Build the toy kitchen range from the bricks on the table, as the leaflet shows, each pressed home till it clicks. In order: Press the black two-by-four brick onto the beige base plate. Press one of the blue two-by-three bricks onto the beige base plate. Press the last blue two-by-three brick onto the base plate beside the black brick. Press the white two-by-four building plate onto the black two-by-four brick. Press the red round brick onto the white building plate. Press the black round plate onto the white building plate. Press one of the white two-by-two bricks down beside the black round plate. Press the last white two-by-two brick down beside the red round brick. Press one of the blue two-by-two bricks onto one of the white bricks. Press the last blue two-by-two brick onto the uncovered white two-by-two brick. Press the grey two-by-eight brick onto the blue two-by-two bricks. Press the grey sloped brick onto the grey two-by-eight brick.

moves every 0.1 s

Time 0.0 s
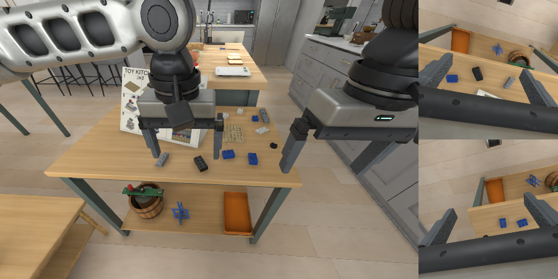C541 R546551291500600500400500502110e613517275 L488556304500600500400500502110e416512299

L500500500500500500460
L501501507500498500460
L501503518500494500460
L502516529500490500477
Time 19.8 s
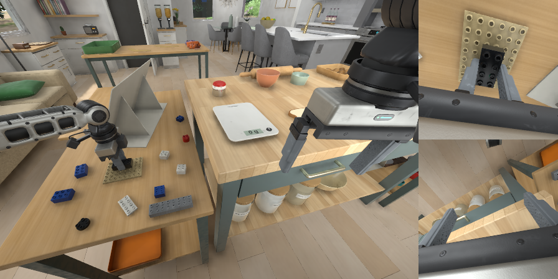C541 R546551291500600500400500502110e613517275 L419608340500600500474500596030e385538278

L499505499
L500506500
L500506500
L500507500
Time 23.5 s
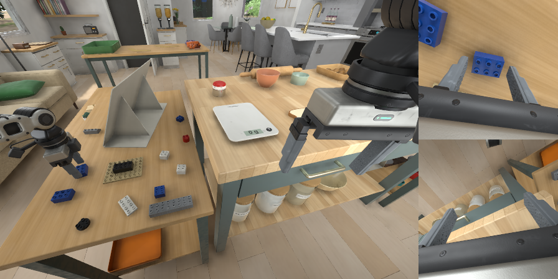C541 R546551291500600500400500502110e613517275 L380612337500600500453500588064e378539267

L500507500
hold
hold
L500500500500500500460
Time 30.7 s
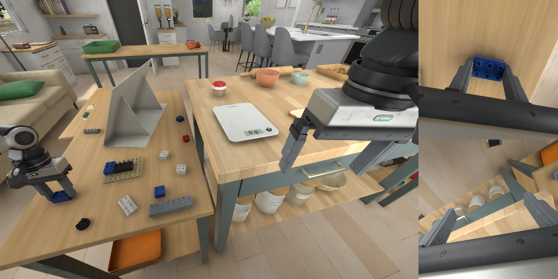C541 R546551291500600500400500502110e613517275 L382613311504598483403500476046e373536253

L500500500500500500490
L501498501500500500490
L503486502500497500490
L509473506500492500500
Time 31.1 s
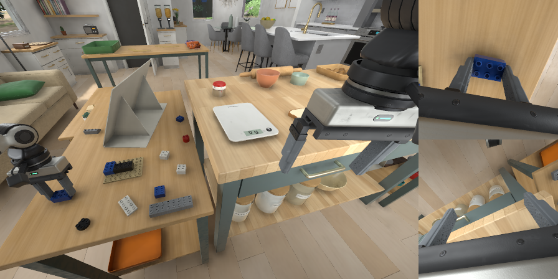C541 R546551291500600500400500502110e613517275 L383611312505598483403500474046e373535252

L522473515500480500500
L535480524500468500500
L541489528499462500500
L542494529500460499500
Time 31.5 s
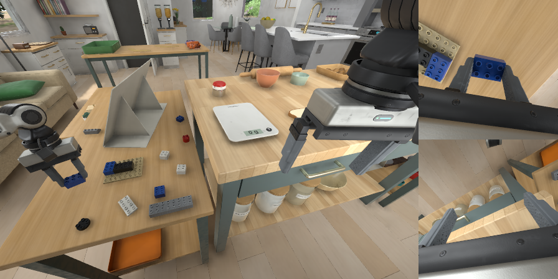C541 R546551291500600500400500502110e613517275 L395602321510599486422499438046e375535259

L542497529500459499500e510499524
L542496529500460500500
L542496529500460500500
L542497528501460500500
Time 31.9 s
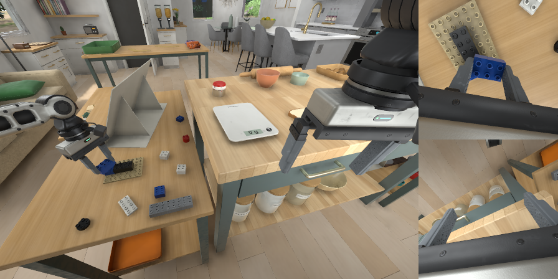C541 R546551291500600500400500502110e613517275 L413600333516598494469499405046e379535269

L540499528501461500500
L538502526500463500500
L528509519500473500500
L517514512500484500500e510503512
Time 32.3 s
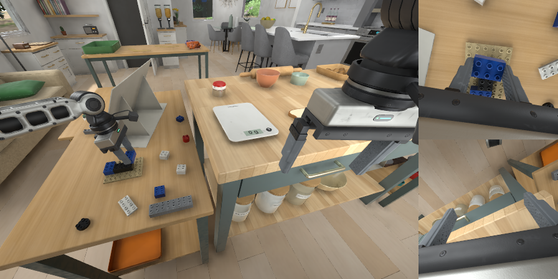C541 R546551291500600500400500502110e613517275 L428601344517599503519500402046e386537279

L507511505501492500500e504500505
hold
L499500500
hold
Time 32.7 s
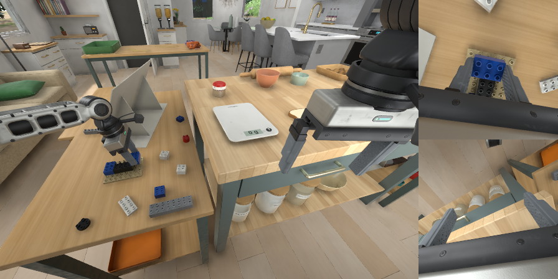C541 R546551291500600500400500502110e613517275 L430604345516599505526501403046e387537280

L500500500
L501501500
L501502501
L501506501
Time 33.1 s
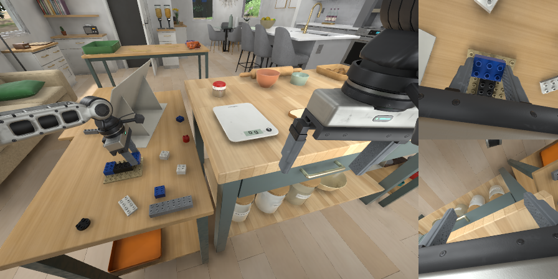C541 R546551291500600500400500502110e613517275 L431605345516599505526501403046e387537280

L500509500
L499511500
L499511500
L500508500
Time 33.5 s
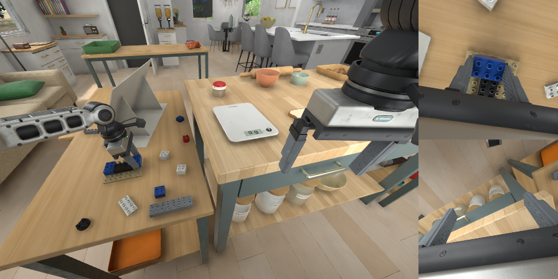C541 R546551291500600500400500502110e613517275 L430609345517599505526500403046e388539281

L500506500
L500506500
L500508500
L500510500
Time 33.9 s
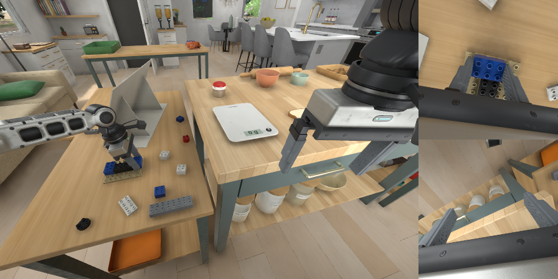C541 R546551291500600500400500502110e613517276 L430611346517598505526501403046e388540281

L500513500
L500513500
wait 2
L500506500
L500502500
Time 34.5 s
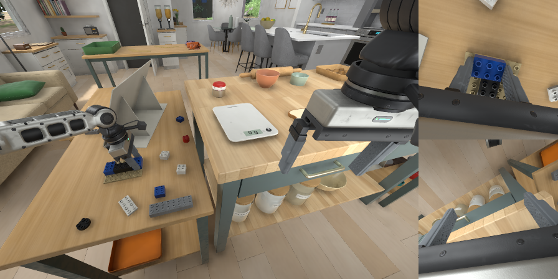C541 R546551291500600500400500502110e613517276 L430612346517598505526501403046e388540281

L500500500
L500500500500499500518
hold
hold
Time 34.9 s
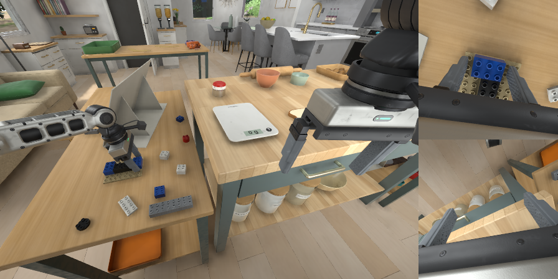C541 R546551291500600500400500502110e613517275 L430611345517598505527501404064e388540281

L500499500
L500497500499501500500
L501485498499502500500
L502473493500505501484
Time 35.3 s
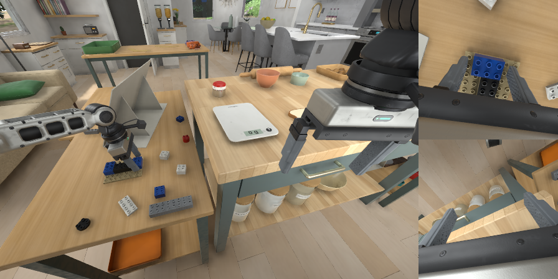C541 R546551291500600500400500502110e613517275 L431609345517599504525500403064e388539281

L504473475500517503500
L507481457500530505500
L509490447500537507500e486490482
L509496445500539507500
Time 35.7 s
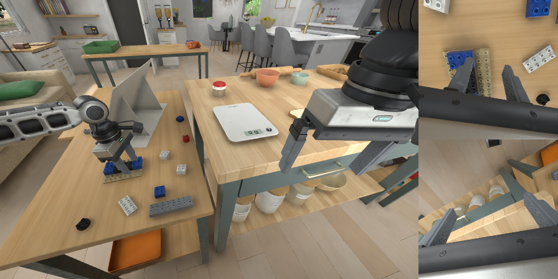C541 R546551291500600500400500502110e613517275 L433600330510599500489501401048e383535274

L509500446501539507500
L508503449502536506500
L507507460502528504500
L505510474501519503500
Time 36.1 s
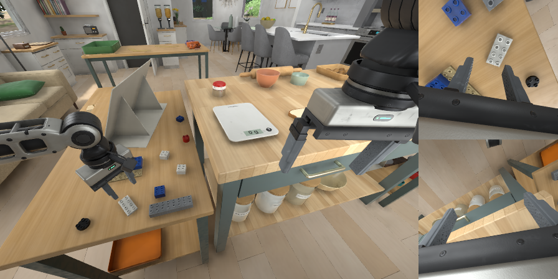C541 R546551291500600500400500502110e613517276 L437601309501600500442501419048e378534268

L503508487500509501500
L501503495499503500500
hold
hold
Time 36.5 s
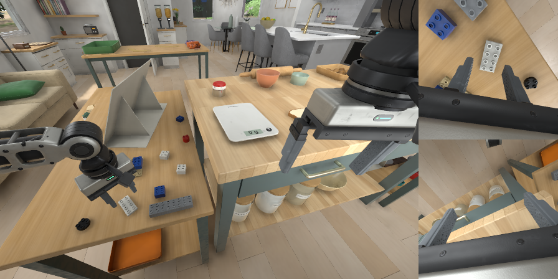C541 R546551291500600500400500502110e613517275 L438603306500600500435500424048e378535267

L497504499500501500500
L495509497500502500500
L496515497
L499520498
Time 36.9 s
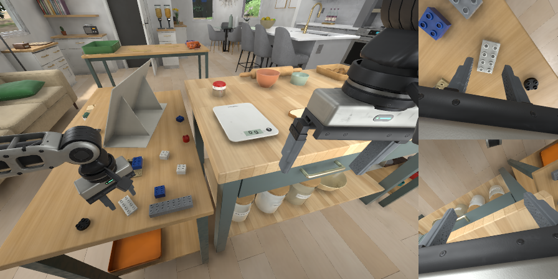C541 R546551291500600500400500502110e613517275 L436606305500600500433500425048e378536266

L500521500
L500520500
L500513500
L500506500501500500460
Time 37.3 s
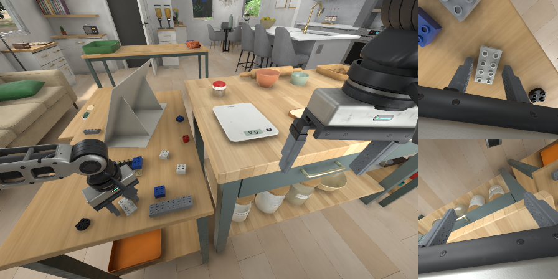C541 R546551291500600500400500502110e613517275 L436614305500600499433500425048e378539267

L500502500500500500460
L500501500500500500460
L500501500500500500490e501497502
L500498500500500500490
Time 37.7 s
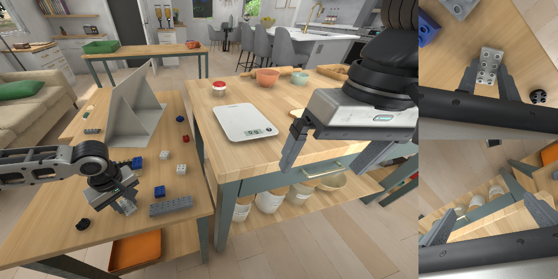C541 R546551291500600500400500502110e613517275 L436615305500600500433500425031e378538267

L498487504500497500490
L495475511500492500500
L487473526500480500500
L480479540500468500500
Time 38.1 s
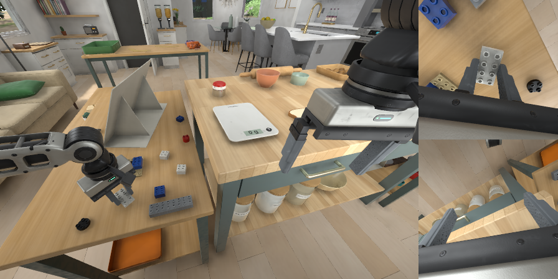C541 R546551291500600500400500502110e613517276 L435608308500600500440500420031e378536267

L478486547500462500500
L477491548500461500500
L477494547500462500500e510496517
L479497544500465500500
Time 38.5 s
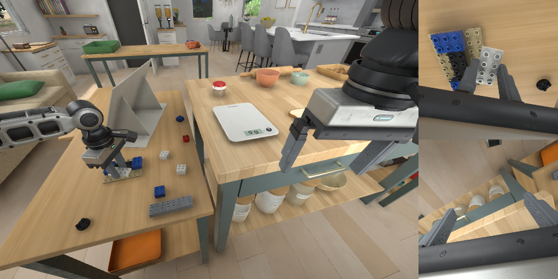C541 R546551291500600500400500502110e613517275 L424602330501600499498499400031e382535273

L485503533501474501500
L491510520501484501500
L495509509501493500500
L498504503
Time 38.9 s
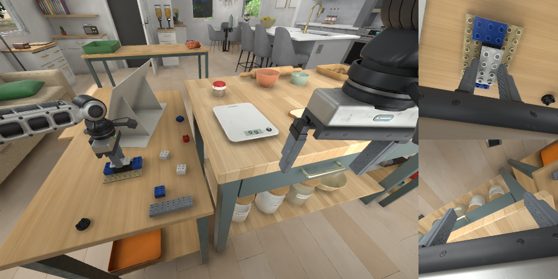C541 R546551291500600500400500502110e613517275 L419604340500600500526500403031e385536278

hold
hold
L501504500
L501507501
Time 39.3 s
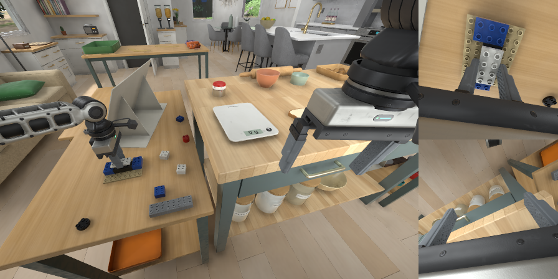C541 R546551291500600500400500502110e613517275 L419606340501600500526500403031e385536278

L501507501
L500506500
L500507500
L499508500500499500500
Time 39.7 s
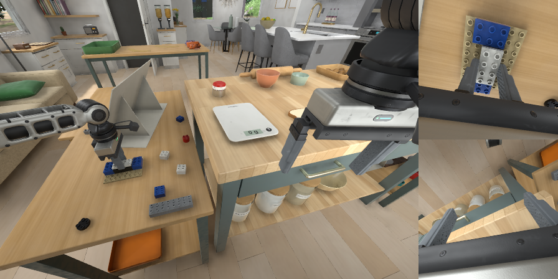C541 R546551291500600500400500502110e613517276 L419607341500600500526500403031e385537279

L499512500
L499517500
hold
L499517500
hold
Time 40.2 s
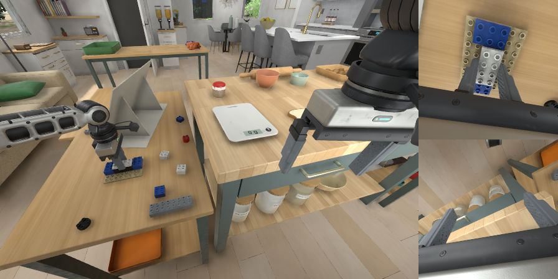C541 R546551291500600500400500502110e613517276 L419608341501600501526501404031e385537279

hold
L499508500
L499501500
L499499499
L500498499
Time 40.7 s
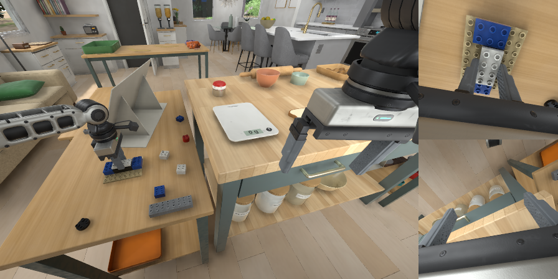C541 R546551291500600500400500502110e613517275 L419607340501600500526500403031e385537278

hold
hold
L500501500
L500502500
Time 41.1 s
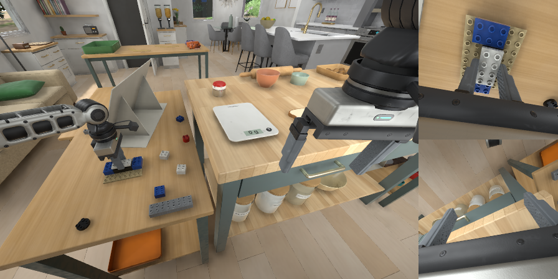C541 R546551291500600500400500502110e613517275 L419607340500600500526500404031e385537278

L500505500
L500508500
L500511500
L500515500
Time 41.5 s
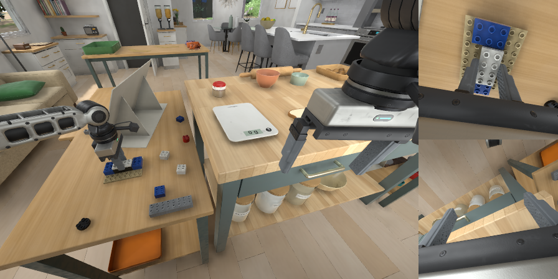C541 R546551291500600500400500502110e613517276 L419608341500600501526501404031e385538279

L500516499
hold
hold
L500507499
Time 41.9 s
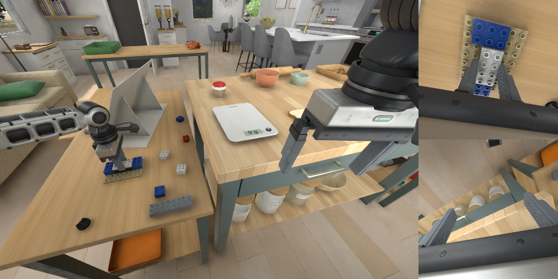C541 R546551291500600500400500502110e613517276 L419609341500600501526501404031e385538279

L500502500
L500501500
L500500500499500500517
hold
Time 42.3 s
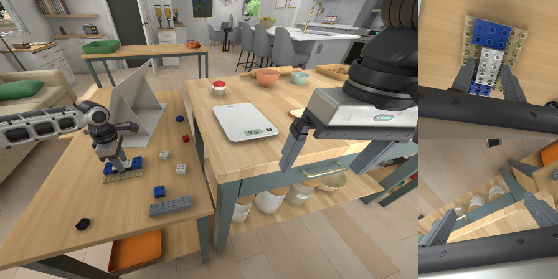C541 R546551291500600500400500502110e613517275 L419609340500600500526500404048e386538278

hold
hold
L501497500
L503486500e500491501
L508475501501499499500
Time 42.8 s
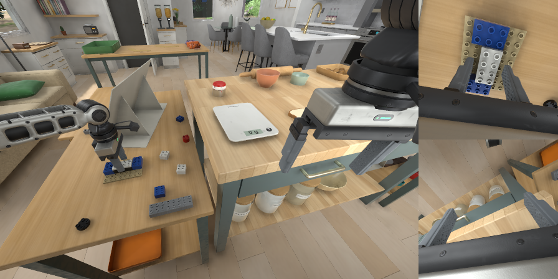C541 R546551291500600500400500502110e613517275 L420608340500600500526500403048e386536278

L525475502502497496500
L543482504502495492500
L555490506503494490500
L558497508503493490500
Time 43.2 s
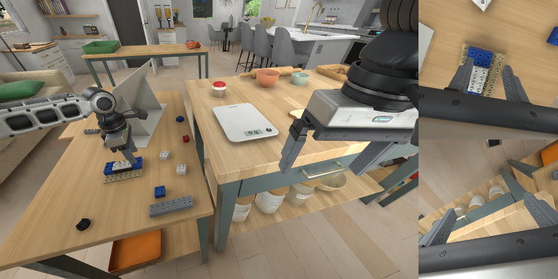C541 R546551291500600500400500502110e613517275 L435598342510599504532501405048e388535282

L557501513504492489500e519503520
L554501522505492488500
L547500532505492489500
L540500541505492489500
